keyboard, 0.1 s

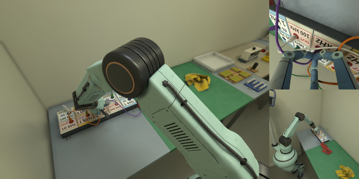R -184 601 530, 9 81 58, -95 24 -19, 1, tips 0 -9 132, 4 3 129, -8 6 133. Base. Camera 671, 1 66 75, 100 -1 0

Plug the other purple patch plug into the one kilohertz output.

> f2 z7
